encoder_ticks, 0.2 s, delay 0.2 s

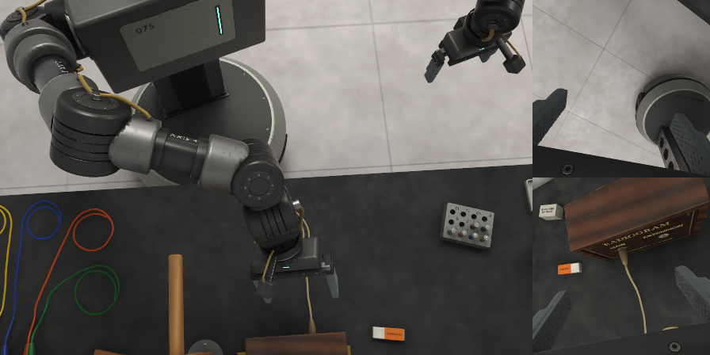R joints 125 -8 -122 73 -56 11 -162, 673 26 152, 55 6 -83, -30 -92 -26, 110. L joints -9 131 13 116 -70 36 131, 383 484 160, 0 0 -100, 0 -100 0, 110. Torso joints 546. Base. Camera 728 -56 1135, -27 10 -96, 37 93 0
3473,1958,662,2882,1409,2171,203,110,1942,3543,2196,3373,1257,2458,3544,110,546,0,0,2048

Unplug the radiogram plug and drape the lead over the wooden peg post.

3362,1920,599,2763,1469,2152,150,59,1944,3542,2195,3373,1256,2458,3544,110,546,0,0,2048
